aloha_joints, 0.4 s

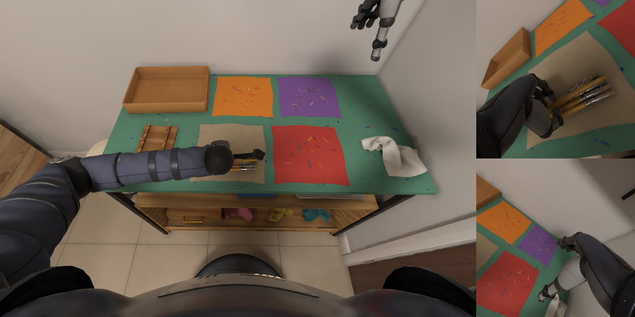R joints 80 50 -45 107 64 -103 42, 552 -261 1177, 0 0 -100, 100 0 0, 96, tips 15 -12 123, 21 106 124, 4 106 125, -13 107 122, -28 104 102. L joints 51 26 -86 108 16 -88 90, 474 45 802, 0 0 -100, -99 -13 0, 2, tips 17 -34 106, 18 -57 108, 6 -45 64, -10 -42 57, -21 -41 52. Torso joints 708. Base. Head 0 58. Camera 119 0 1404, 53 0 -85, 0 -100 0
[0.898, 0.451, -1.503, 1.893, 0.283, -1.542, 1.579, 0.02, 0.017, -0.034, 0.106, 0.018, -0.057, 0.108, 0.006, -0.045, 0.064, -0.010, -0.042, 0.057, -0.021, -0.041, 0.052, 1.391, 0.864, -0.780, 1.861, 1.112, -1.795, 0.737, 1.00, 0.015, -0.012, 0.123, 0.021, 0.106, 0.124, 0.004, 0.106, 0.125, -0.013, 0.107, 0.122, -0.028, 0.104, 0.102, 0.708, 0.000, 0.000, 0.000, 0.002, 1.014]

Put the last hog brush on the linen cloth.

[0.898, 0.451, -1.503, 1.893, 0.283, -1.542, 1.579, 0.13, 0.017, -0.025, 0.106, 0.018, -0.066, 0.107, 0.006, -0.044, 0.067, -0.010, -0.042, 0.059, -0.021, -0.041, 0.054, 1.391, 0.864, -0.780, 1.861, 1.112, -1.795, 0.737, 1.00, 0.015, -0.012, 0.123, 0.021, 0.106, 0.124, 0.004, 0.106, 0.125, -0.013, 0.107, 0.122, -0.028, 0.104, 0.102, 0.708, 0.000, 0.000, 0.000, 0.003, 1.013]
